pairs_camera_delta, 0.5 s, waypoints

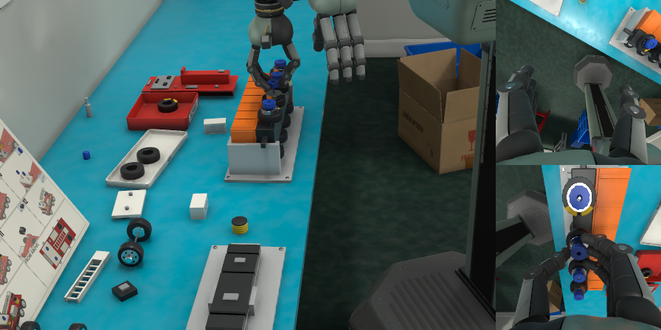R 54 -181 1630, 7 87 49, -100 3 9, 23, tips 0 -20 145, 23 13 146, 0 20 148, -23 14 146. L 146 -186 1323, 7 87 49, -24 -46 86, 126, tips 0 76 145, 23 -74 147, 0 -74 147, -23 -74 147. Base. Camera 808, -7 -87 -49

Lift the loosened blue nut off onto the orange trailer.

R: position x=+0 y=-16 z=+1 rotation rx=+2.8 ry=+34.7 rz=+19.3 grip=-15 thumb thumb_x=+0 thumb_y=+3 thumb_z=-1 index index_x=+0 index_y=+0 index_z=+0 middle middle_x=+0 middle_y=-8 middle_z=-2 ring ring_x=+0 ring_y=+0 ring_z=+0 | L: position x=+0 y=+0 z=+0 rotation rx=-0.1 ry=+0.0 rz=+0.0 | base forward=+0 left=+0 turn_left=+0.0
